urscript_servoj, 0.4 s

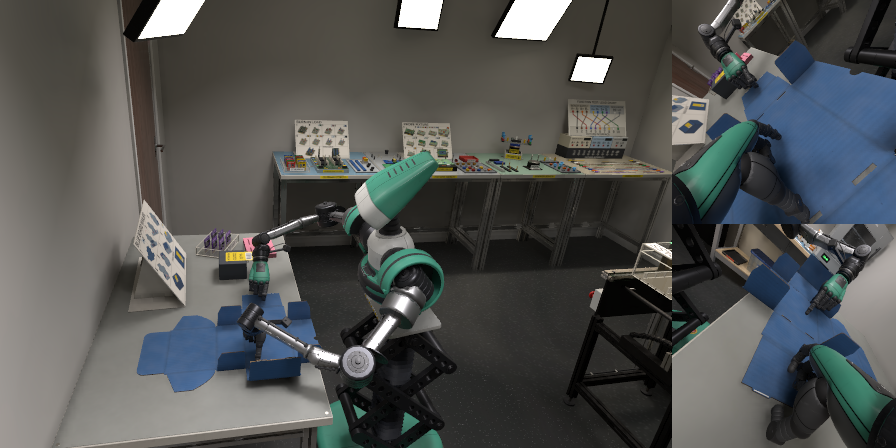R joints 57 72 -60 105 112 -62 -65, 440 -231 849, 2 6 -100, 10 99 7, 33, tips 17 13 108, 16 78 107, 6 44 74, -10 40 66, -21 39 60. L joints 58 36 -49 91 91 -84 -60, 485 92 863, 0 -1 -100, 19 98 -1, 72, tips 15 12 123, 15 -104 124, 7 -44 74, -9 -41 66, -21 -39 60. Torso joints 226. Base. Camera 599 1335 1845, -24 -89 -40, -97 23 7
servoj([0.9937, 1.2508, -1.0412, 1.8336, 1.9536, -1.0790, -1.1272]) # right
rq_move(168) # right
set_thumb([0.017, 0.013, 0.108]) # right
set_index([0.016, 0.078, 0.107]) # right
set_middle([0.006, 0.044, 0.074]) # right
set_ring([-0.010, 0.040, 0.066]) # right
set_little([-0.021, 0.039, 0.060]) # right
servoj([1.0189, 0.6366, -0.8544, 1.5803, 1.5860, -1.4668, -1.0499]) # left
rq_move(65) # left
set_thumb([0.015, 0.012, 0.123]) # left
set_index([0.015, -0.104, 0.124]) # left
set_middle([0.007, -0.044, 0.074]) # left
set_ring([-0.009, -0.041, 0.066]) # left
set_little([-0.021, -0.039, 0.060]) # left
set_torso([0.226])
set_base([0.000, 0.000, 0.0000])

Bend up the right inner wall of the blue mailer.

servoj([0.9993, 1.2286, -1.0421, 1.8382, 1.9404, -1.0757, -1.1001]) # right
rq_move(172) # right
set_thumb([0.017, 0.014, 0.107]) # right
set_index([0.016, 0.079, 0.107]) # right
servoj([1.0083, 0.6320, -0.8641, 1.5607, 1.5780, -1.4606, -1.0652]) # left
rq_move(104) # left
set_thumb([0.016, -0.001, 0.127]) # left
set_index([0.015, -0.091, 0.127]) # left
set_little([-0.021, -0.039, 0.059]) # left
set_base([0.000, 0.000, 0.0003])
